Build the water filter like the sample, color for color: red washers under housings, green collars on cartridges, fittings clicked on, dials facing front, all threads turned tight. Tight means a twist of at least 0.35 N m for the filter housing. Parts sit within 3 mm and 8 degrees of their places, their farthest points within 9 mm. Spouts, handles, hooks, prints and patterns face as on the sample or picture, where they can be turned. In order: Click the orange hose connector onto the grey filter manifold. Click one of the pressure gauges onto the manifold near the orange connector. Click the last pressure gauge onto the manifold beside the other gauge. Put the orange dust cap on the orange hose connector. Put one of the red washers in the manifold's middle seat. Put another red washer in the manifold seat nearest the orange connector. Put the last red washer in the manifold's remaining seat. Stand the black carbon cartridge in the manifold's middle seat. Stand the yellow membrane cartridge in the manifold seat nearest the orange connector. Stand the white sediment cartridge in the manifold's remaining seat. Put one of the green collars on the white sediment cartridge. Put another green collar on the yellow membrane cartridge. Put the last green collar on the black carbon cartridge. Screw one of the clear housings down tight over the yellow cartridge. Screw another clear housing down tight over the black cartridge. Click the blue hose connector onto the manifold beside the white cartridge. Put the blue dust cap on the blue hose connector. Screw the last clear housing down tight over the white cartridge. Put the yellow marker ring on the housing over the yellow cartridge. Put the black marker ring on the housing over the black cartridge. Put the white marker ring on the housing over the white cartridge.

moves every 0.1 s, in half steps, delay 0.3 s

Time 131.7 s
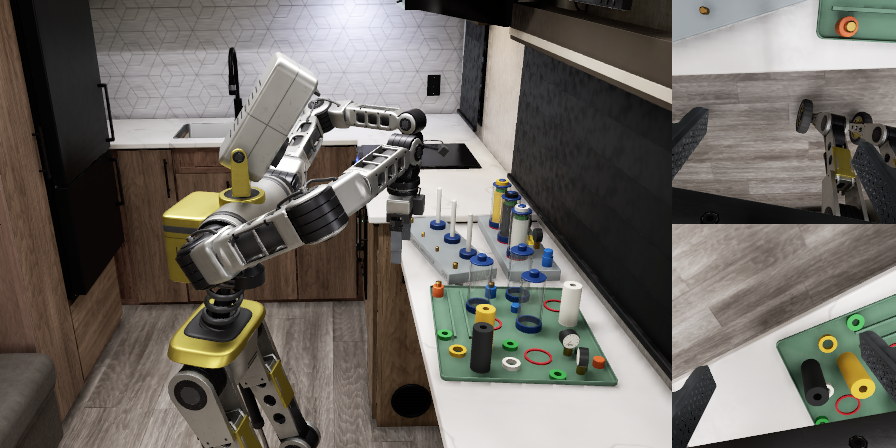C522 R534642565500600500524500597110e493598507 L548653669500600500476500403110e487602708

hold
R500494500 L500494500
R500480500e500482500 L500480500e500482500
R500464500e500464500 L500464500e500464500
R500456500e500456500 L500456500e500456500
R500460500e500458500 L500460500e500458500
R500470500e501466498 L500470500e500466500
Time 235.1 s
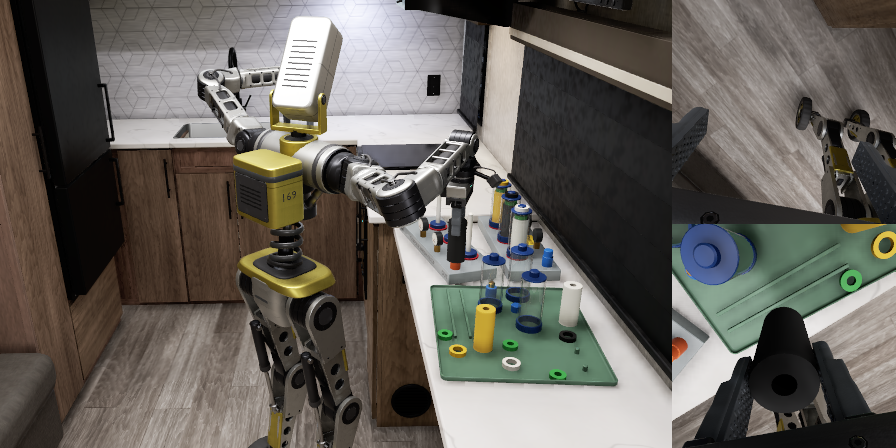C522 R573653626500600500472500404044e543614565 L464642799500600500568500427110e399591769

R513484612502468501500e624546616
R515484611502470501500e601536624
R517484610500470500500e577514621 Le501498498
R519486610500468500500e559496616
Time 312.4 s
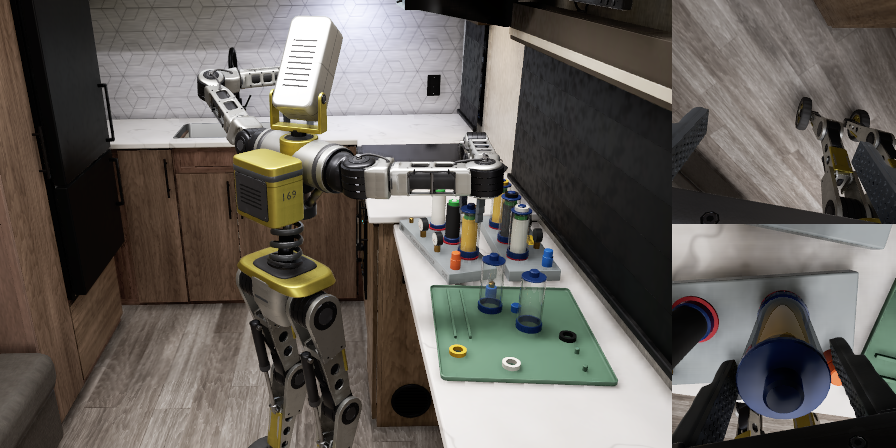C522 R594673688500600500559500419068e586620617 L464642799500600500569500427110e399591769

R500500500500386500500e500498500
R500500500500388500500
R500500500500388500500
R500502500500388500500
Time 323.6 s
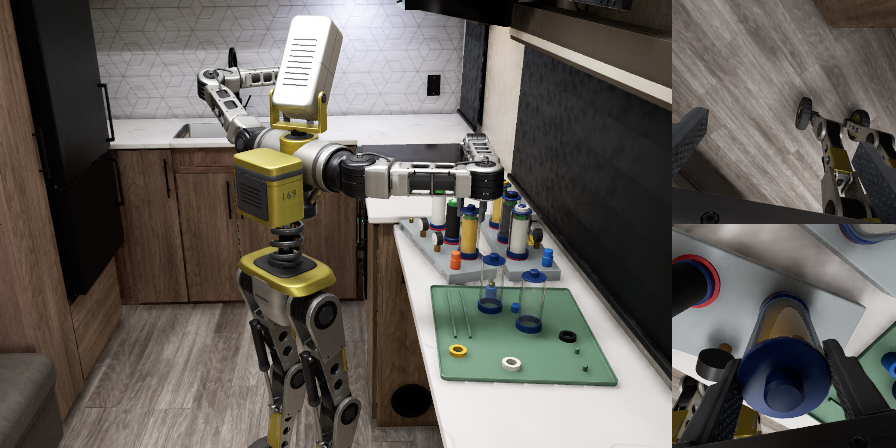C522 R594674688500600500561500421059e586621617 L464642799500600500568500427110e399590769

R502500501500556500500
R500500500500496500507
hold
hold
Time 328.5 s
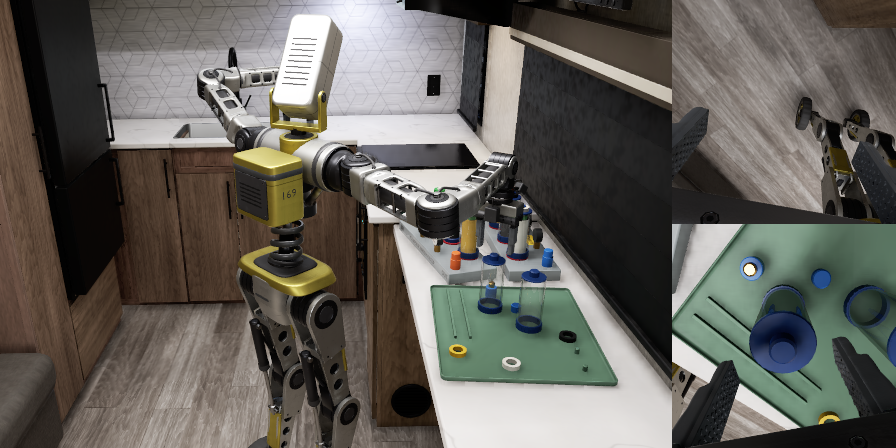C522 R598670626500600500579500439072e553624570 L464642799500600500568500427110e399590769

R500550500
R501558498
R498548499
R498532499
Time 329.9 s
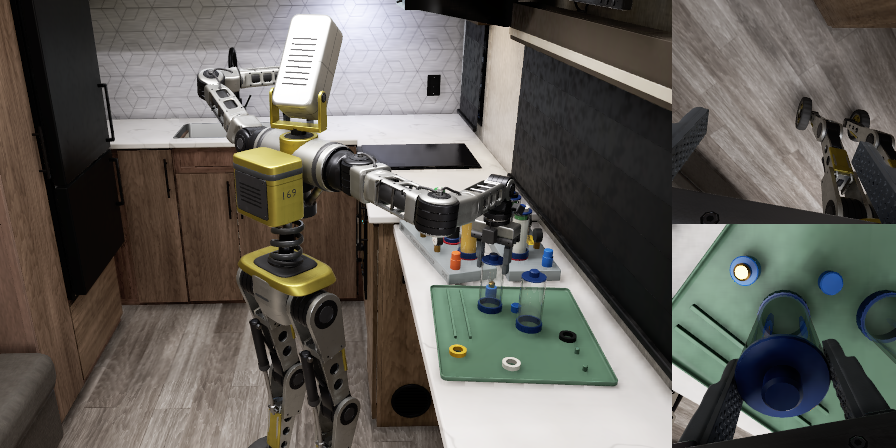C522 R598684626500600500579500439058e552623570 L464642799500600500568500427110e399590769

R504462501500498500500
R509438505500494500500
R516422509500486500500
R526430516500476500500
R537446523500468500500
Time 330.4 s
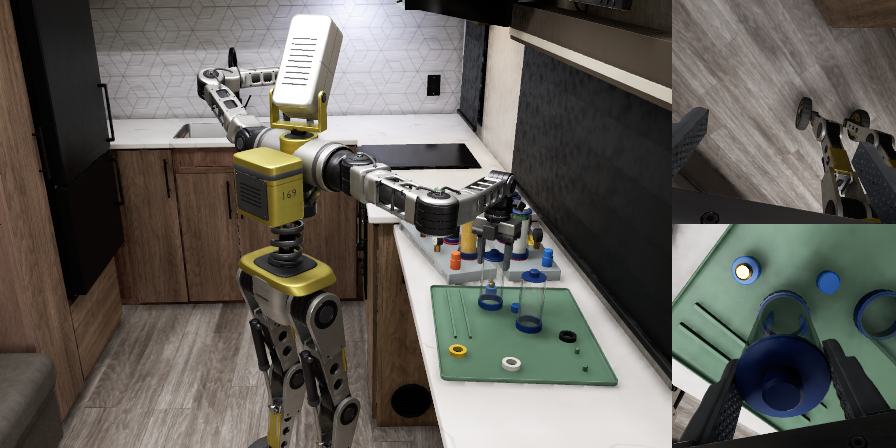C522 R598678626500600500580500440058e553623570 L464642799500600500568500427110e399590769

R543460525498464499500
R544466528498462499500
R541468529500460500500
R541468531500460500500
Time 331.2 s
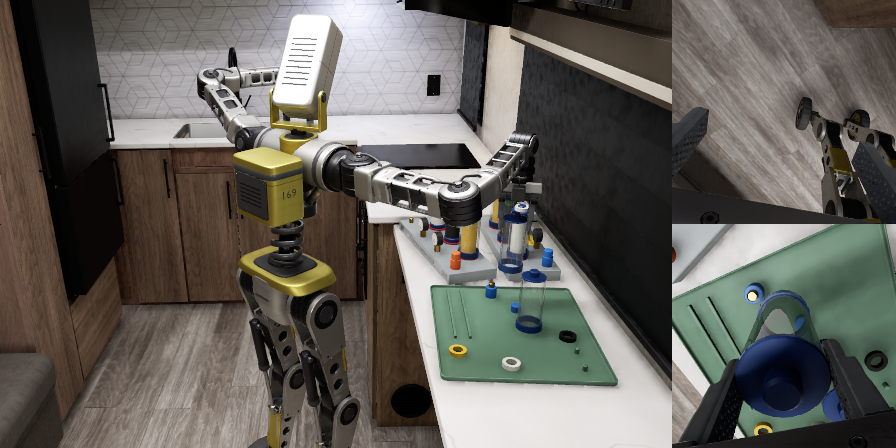C522 R613657636500600500599500484058e570621584 L464642799500600500568500427110e399590769

R535468537500462500500e531480549
R534466539500460500500e528482548
R530468540501460498500e527482550
R529468542501462498500
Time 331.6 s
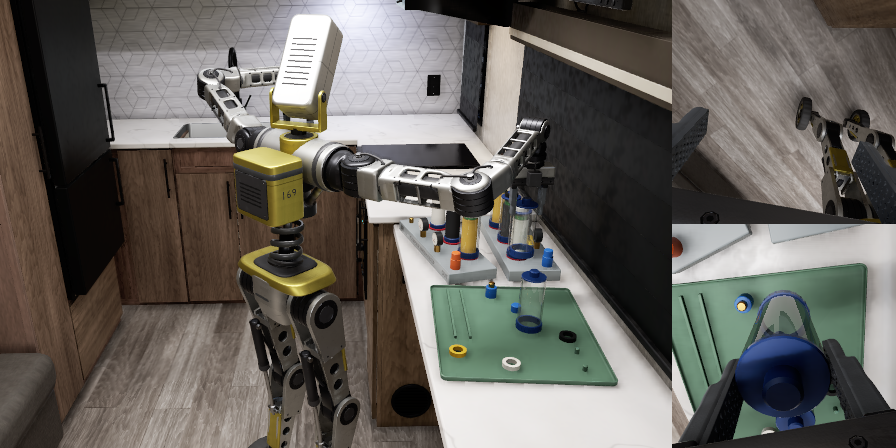C522 R622650644500600500599500513058e577618594 L464642799500600500568500427110e399590769

R527468543500462500500
R524468547500462500500
R522468546501462498500
R519468547501460498500e514472556
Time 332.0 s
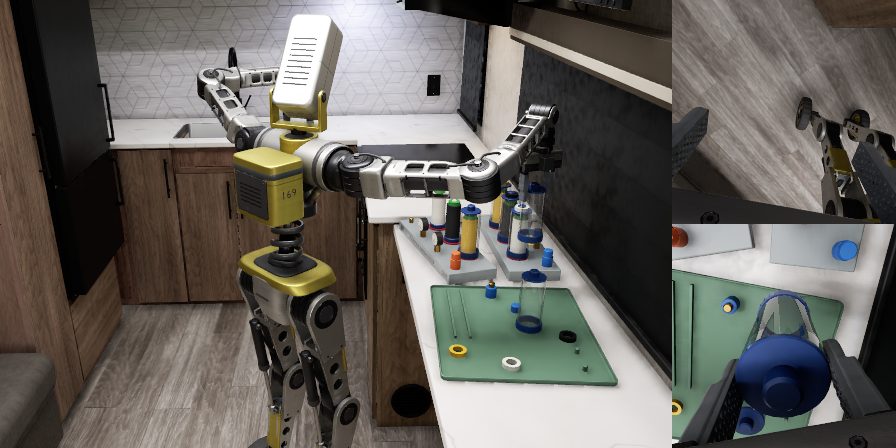C522 R628644652500600500591500541058e582614606 L464642799500600500568500427110e399590769

R517468549500460500500e508464557
R514468550500462500500e502458555
R510470549501462498500e503464553
R506474550501462498500
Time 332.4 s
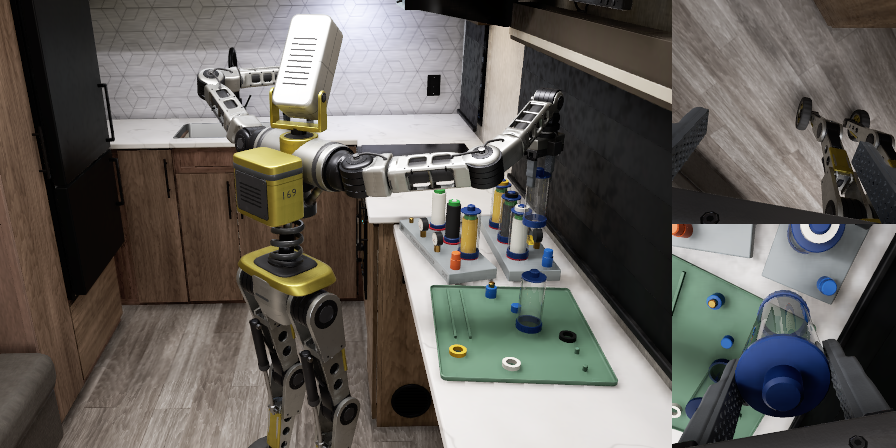C522 R633637663500600500575500566058e585608618 L464642799500600500568500427110e399590769

R504486551500460500500
R501494552500460500500
R497498551498462499500
R491498550500462500500
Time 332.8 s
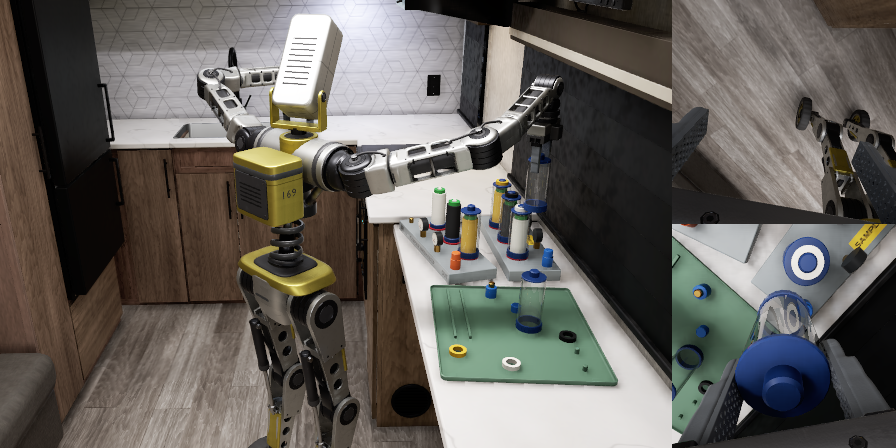C522 R635631673500600500554500584058e585602629 L464642799500600500568500427110e399590769

R488500548500462500500
R484500547500462500500
R481500549500462500500
R478498548500462500500
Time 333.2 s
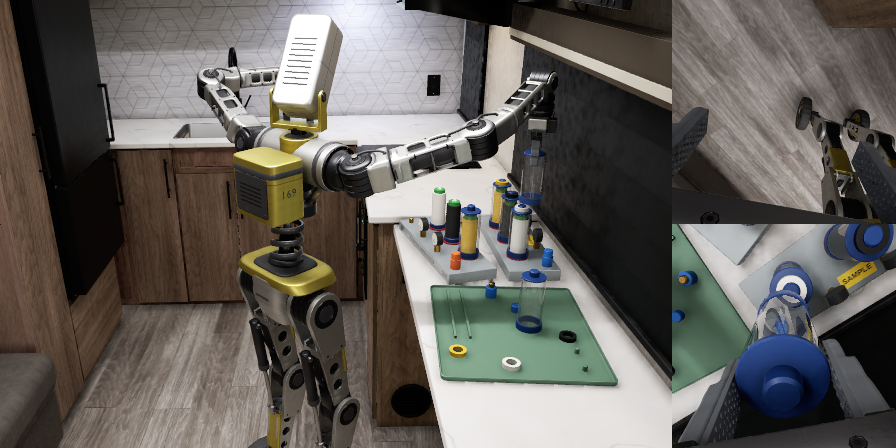C522 R634630684500600500527500596058e585601639 L464642799500600500568500427110e399590769

R472500544500462500500
R469500541500460500500
R468500538502460501500
R466500538502462501500
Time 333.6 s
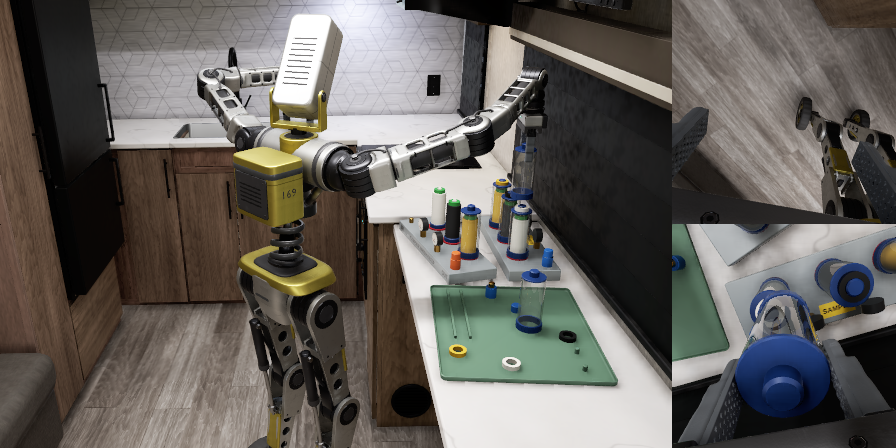C522 R629630695500600500499500600058e584601645 L464642799500600500568500427110e399590769

R463500535500462500500
R461498532500462500500
R458500529500462500500e495488503
R457504527500462500500e496486499
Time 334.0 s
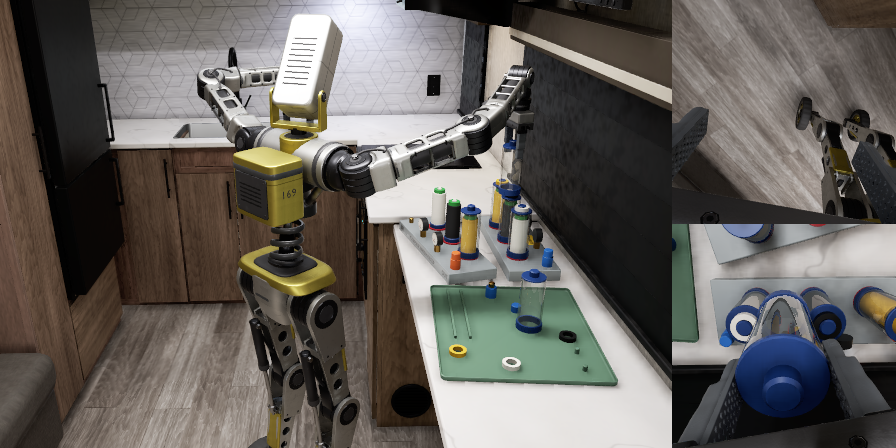C522 R622631703500600500470500595058e584601647 L464642799500600500568500427110e399590769

R455508524500462500500
R454510522500462500500
R453512519500462500500
R453512517500462500500
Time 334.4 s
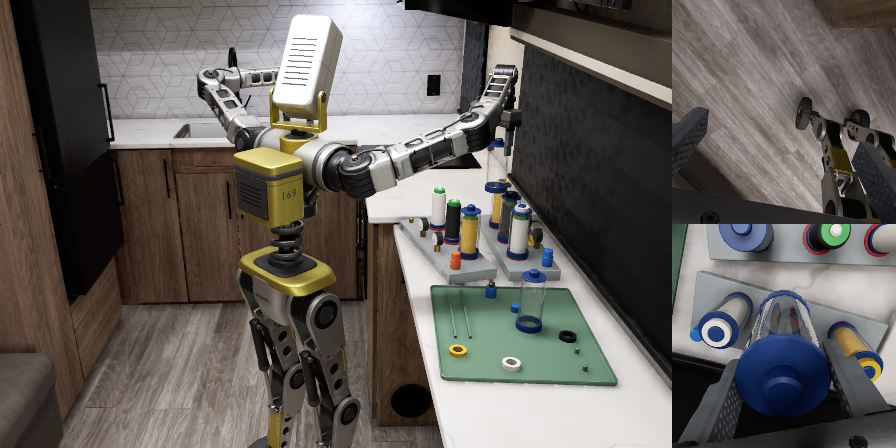C522 R613631709500600500444500583058e583599648 L464642799500600500568500427110e399590769

R451512517499460502500
R450512514499460502500
R450514512500462500500
R451514510502464501500
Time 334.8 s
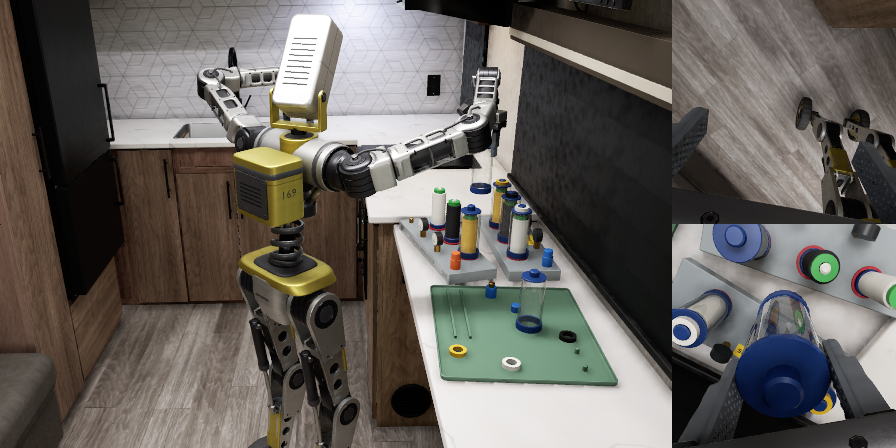C522 R603634713501600500423501563058e584601647 L464642799500600500568500427110e399590769

R454514507501466502500
R461514505500470500500
R474510503500480500500
R485506502500488500500
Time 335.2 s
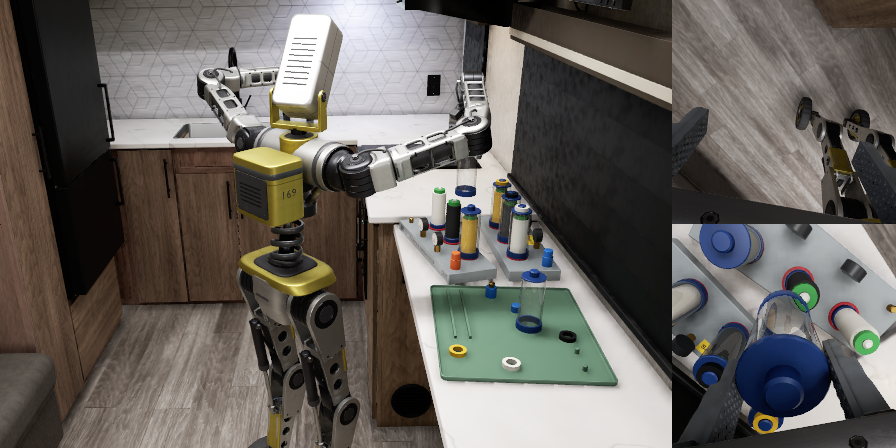C522 R592637716500600501408500539058e584603647 L464642799500600500568500427110e399590769

hold
R498500501500498500500
hold
R500500500
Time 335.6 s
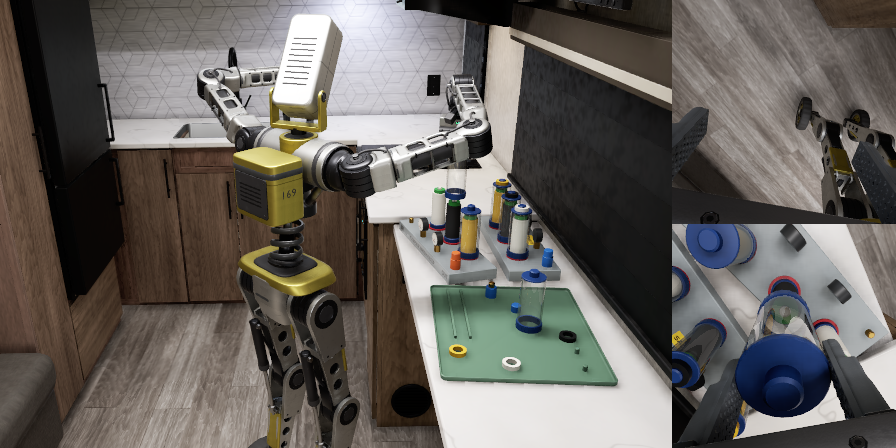C522 R587639716500600501403500526058e585603647 L464642799500600500568500427110e399590769

R500502500
R500512500
R498526501
R498546499
R500562500e506520493
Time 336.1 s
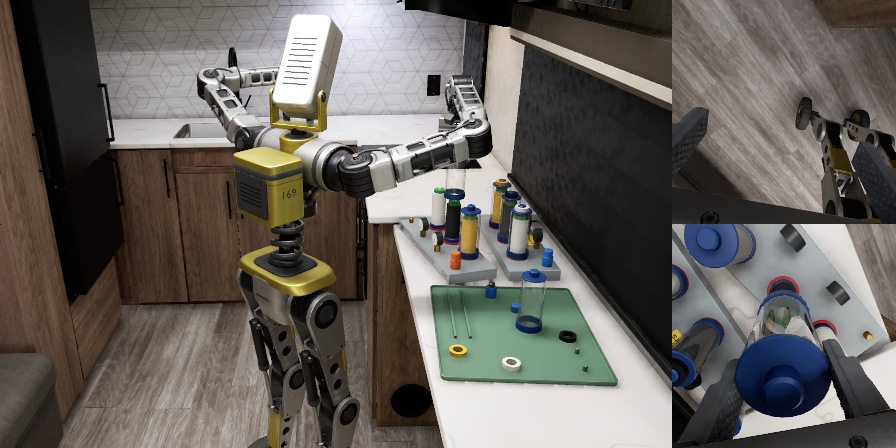C522 R587639717500600501403500525058e585604647 L464642799500600500568500427110e399590769

R500576500
R500584500
R500582500
R500574500
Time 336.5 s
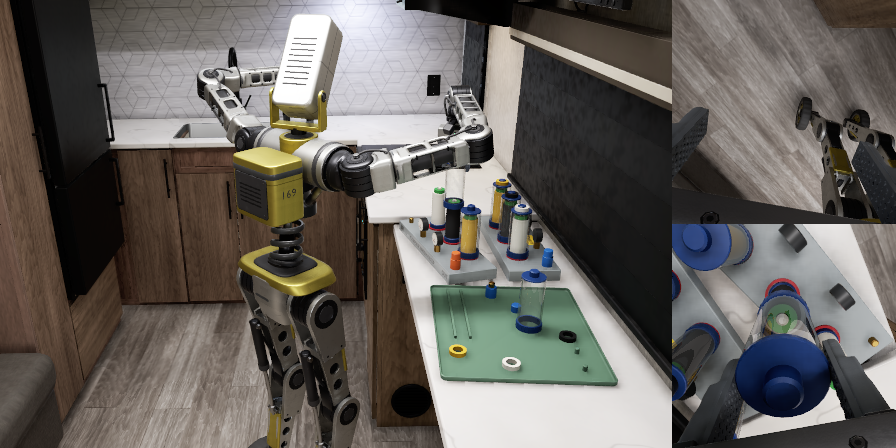C522 R587650717500600500403500525058e586609645 L464642799500600500568500427110e399590769

R500556500
R500540500
R500526500
R500518500
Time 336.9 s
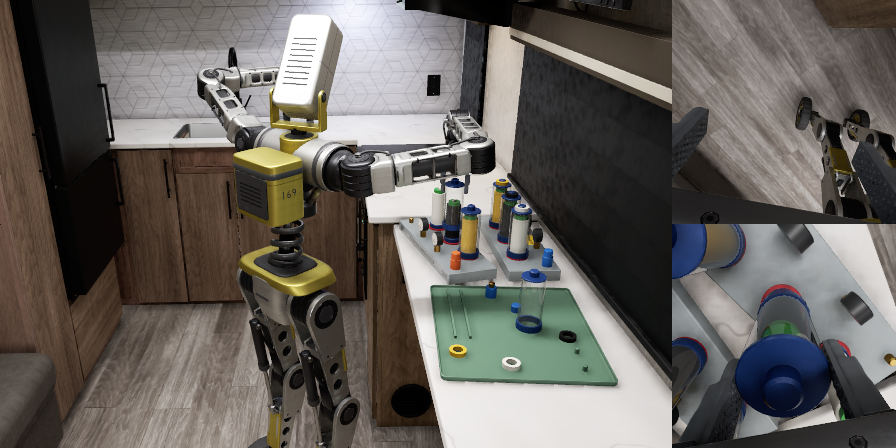C522 R586667717500600500403500525058e587616644 L464642799500600500569500427110e399590769

R498508499
hold
R496508499
hold
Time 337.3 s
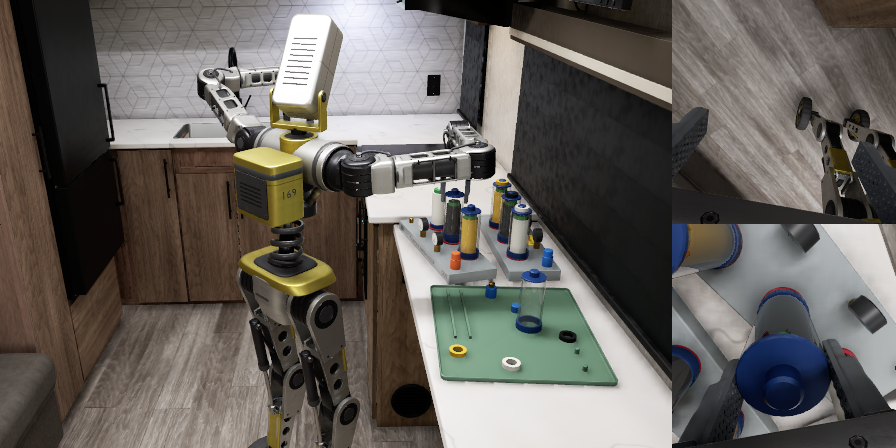C522 R587672717500600501403500526058e587617645 L464642799500600500568500427110e399590769

R500500500
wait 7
R500500500500508500508
R500504500500546500500
R498508499500586500500
R498508499500606500500
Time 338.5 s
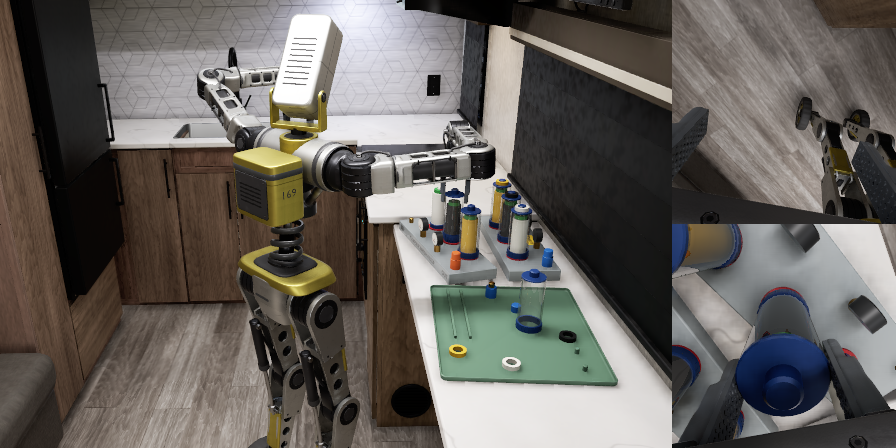C522 R587672717500600501403500526058e587617644 L464642799500600500569500427110e399590769

R498508499499612502500
R498508499499612502500
R498508499499612502500e499494502
R498508499499612502500
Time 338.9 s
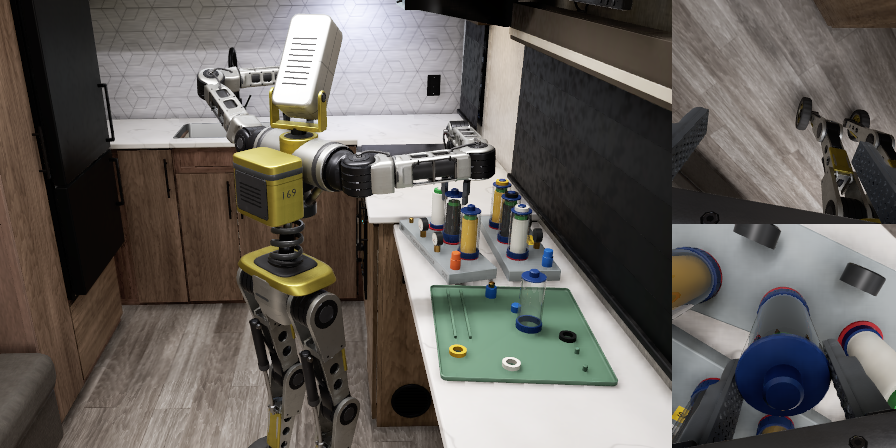C522 R587672717501600500437500577058e587618644 L464642799500600500568500427110e399590769

R498508499499612502500
R498506499500612500500
R498506499500612500500
R498506499500610500500
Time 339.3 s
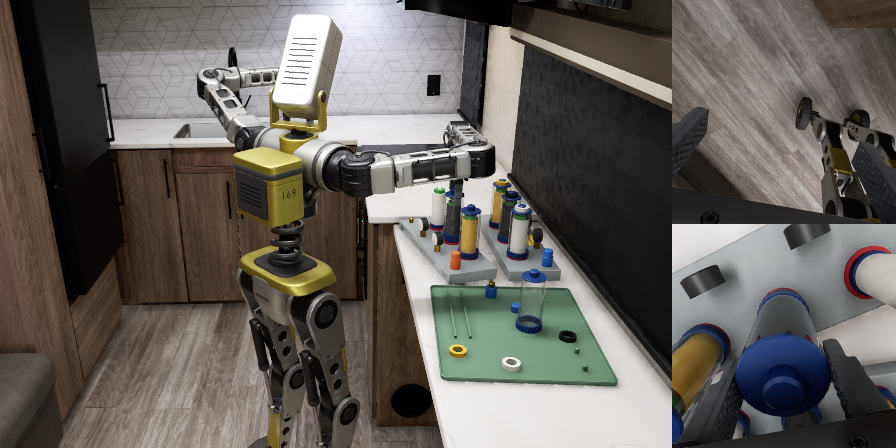C522 R587672716500600500514500599058e587616644 L464642799500600500568500427110e399590769

R498506499500610500500
R498506499500612500500
R498506499500612500500e500496500
R498506499500612500500
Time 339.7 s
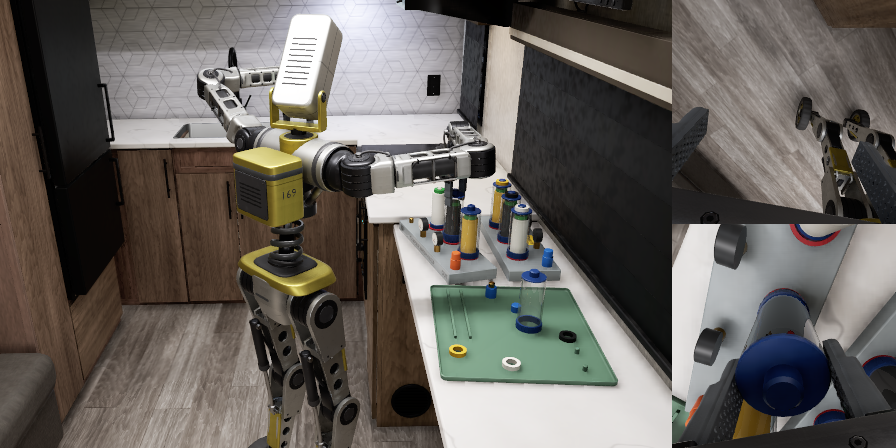C522 R587672716500600500582500558058e587616644 L464642799500600500568500427110e399590769

R500506500500612500500
R500506500500612500500
R500506500500612500500e499494502
R500504500500612500500
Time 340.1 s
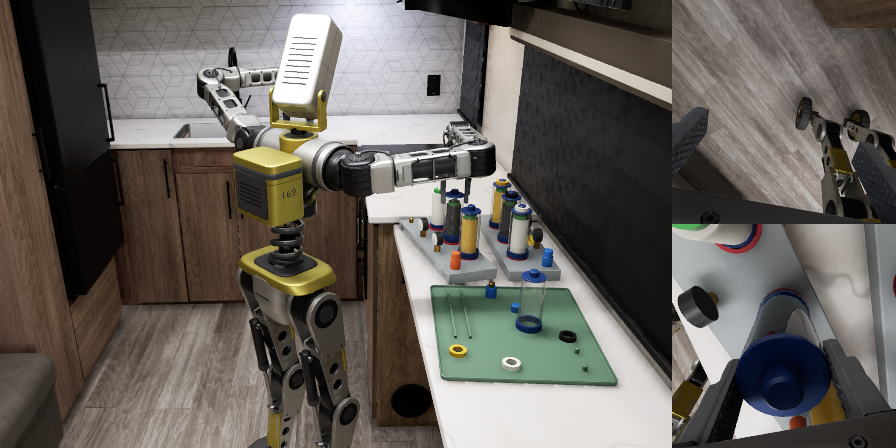C522 R587672716500600500598500479058e587616644 L464642799500600500568500427110e398590769

R498504499500612500500
R500504500500612500500
R500504500500612500500
R500504500500612500500
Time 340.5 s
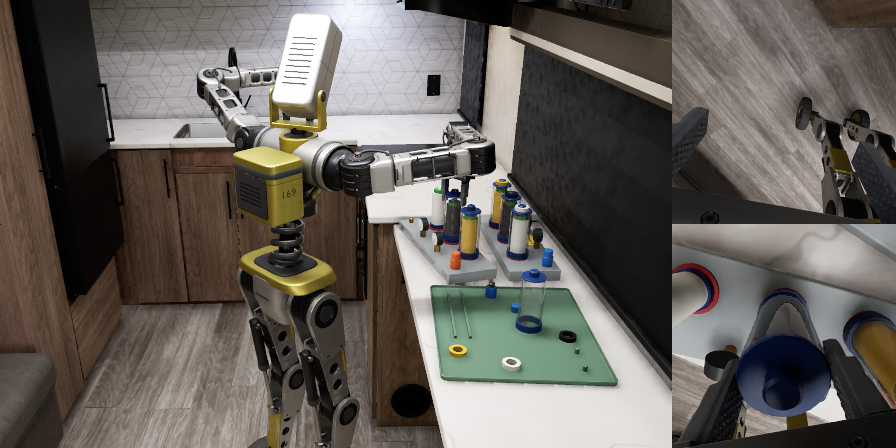C522 R586672716500600500551500414058e587615644 L464642799500600500569500427110e398590769

R500504500500612500500e498488499
R500504500500612500500
R500504500500612500500
R499504498500612500500
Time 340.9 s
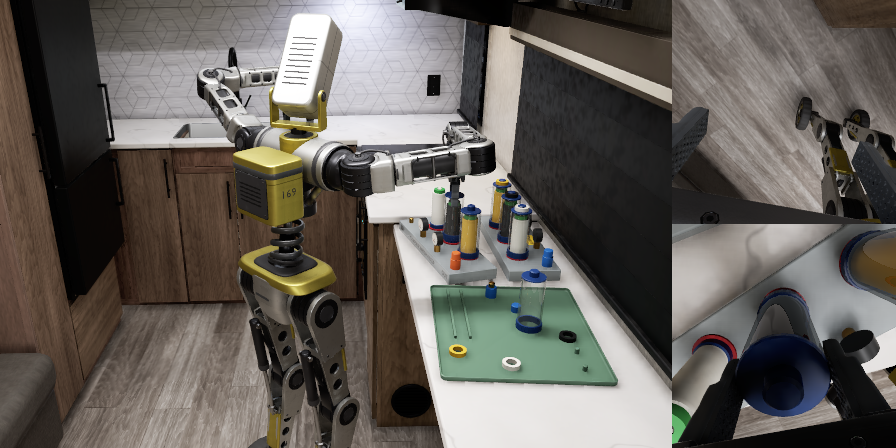C522 R586672716500600500472500404058e587613644 L464642799500600500569500427110e399590769

R499502498500604500500
R499502498500566500500
hold
R499502498500504500500
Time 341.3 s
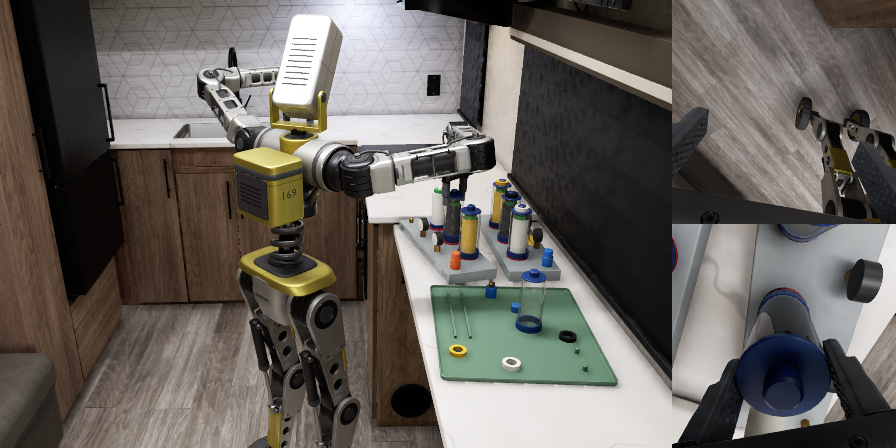C522 R587672717500600500411500455058e587612645 L464642799500600500569500427110e399590769

hold
R500500500
hold
hold
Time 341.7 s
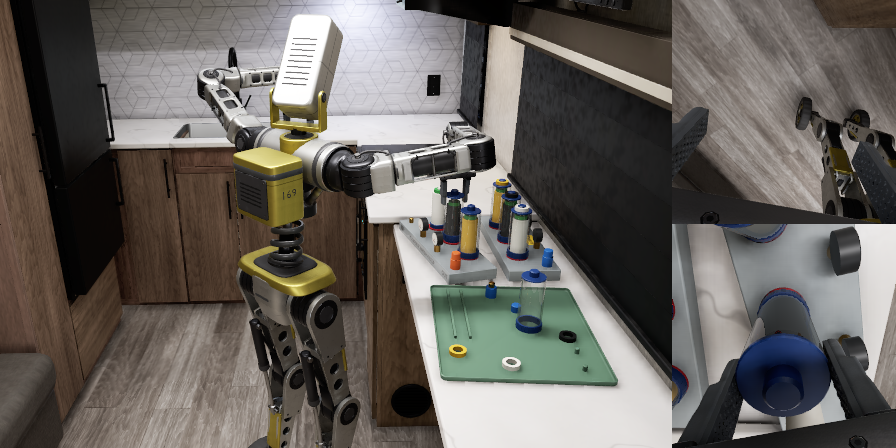C522 R587672717500600500404500473058e587612645 L464642799500600500568500427110e399590769

hold
R499500498500492500510
R497502497500480500500
R498502499500444500500
R500502500500408500500
R500500500500392500500
R500500500500388500500
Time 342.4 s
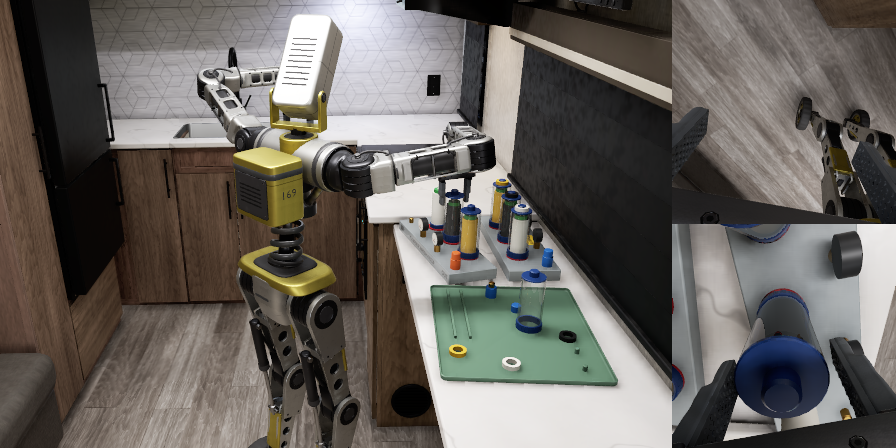C522 R586673716500600500407500462068e587613644 L464642799500600500568500427110e399590769

R500500500500388500500
R500500500500388500500
R500500500500388500500e500500500
R502500501500388500500
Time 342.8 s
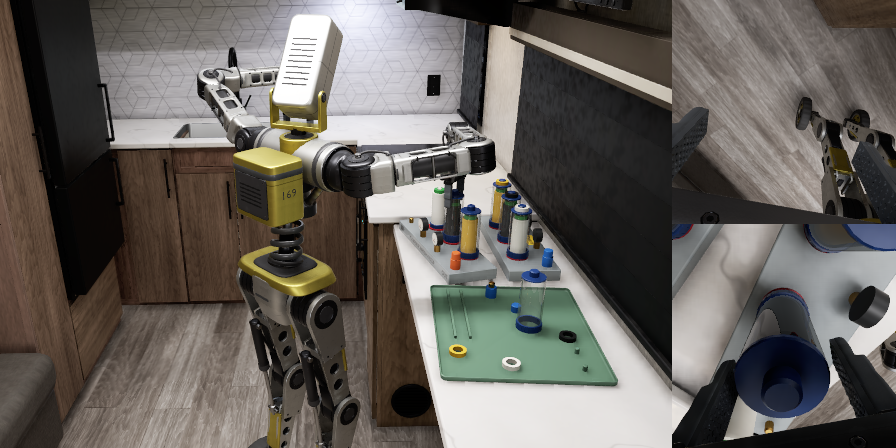C522 R586673716500600500462500407068e587615644 L464642799500600500568500427110e399590769

R502500501500388500500
R500500500500388500500
R500500500500388500500
R500500500500386500500
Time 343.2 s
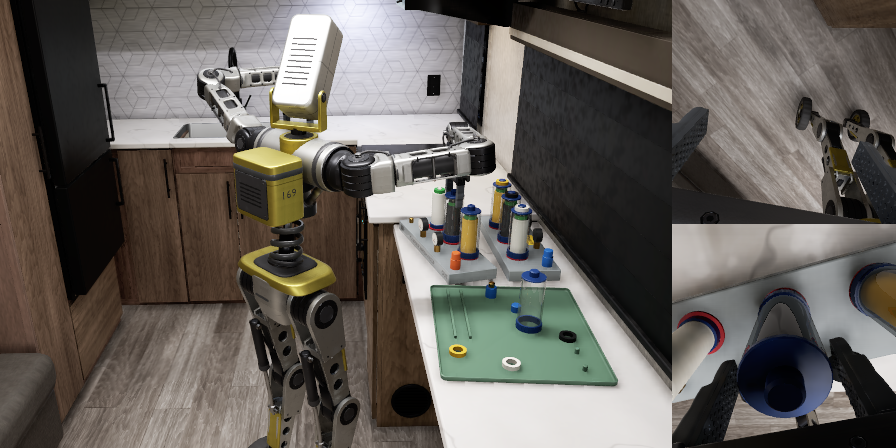C522 R586672717500600500543500409068e587615645 L464642799500600500568500427110e399590769

R500500500502386501500e500498500
R500498500502388501500
R500498500500388500500
R500500500500388500500
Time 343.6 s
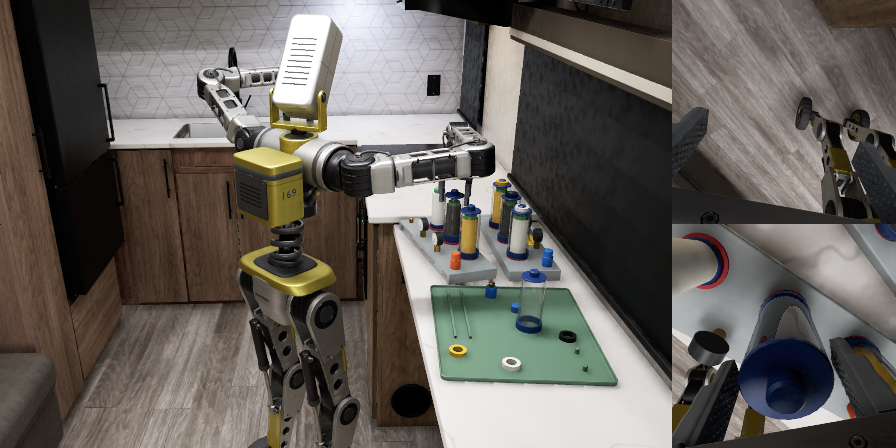C522 R586673717500600499596500471068e587616645 L464642799500600500568500427110e399590769

R500500500500388500500
R501500498500388500500
R501500498500388500500
R500500500500388500500e500500500
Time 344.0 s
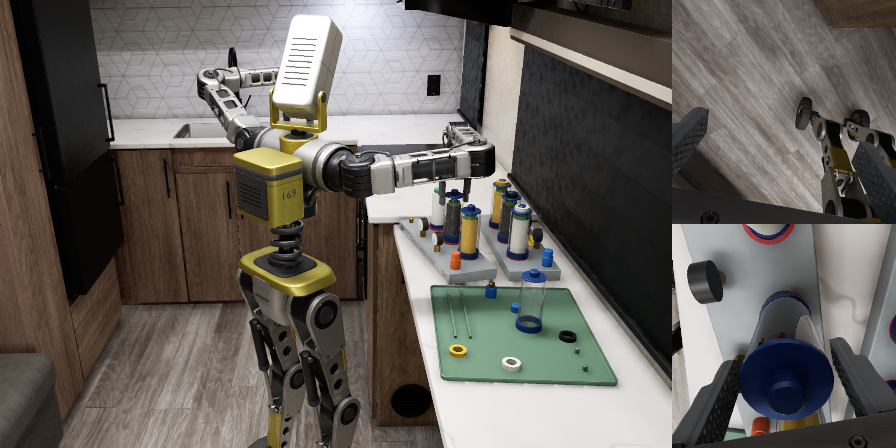C522 R586672717500600500586500551068e587617645 L464642799500600500568500427110e399590769

R500500500500388500500
R500500500500388500500
R500500500500388500500
R502500501500386500500
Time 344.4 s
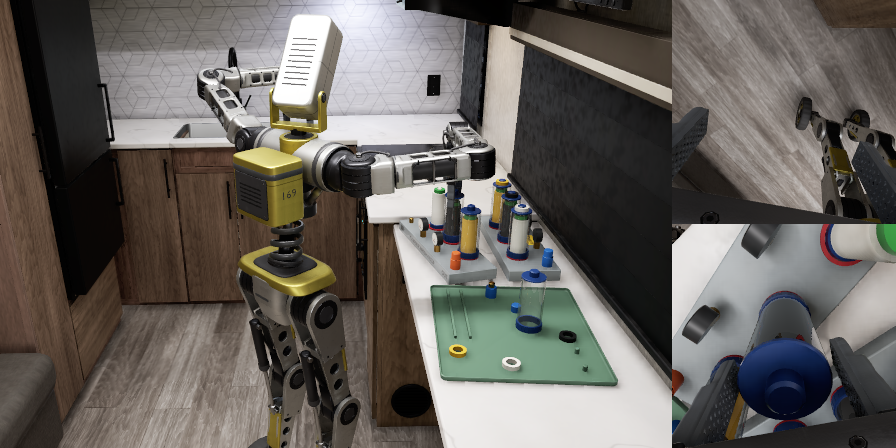C522 R587672716500600500521500598068e587617644 L464642799500600500568500427110e399590769

R500500500500386500500e499496502
R500500500500388500500
R500500500500388500500
R500500500500396500500
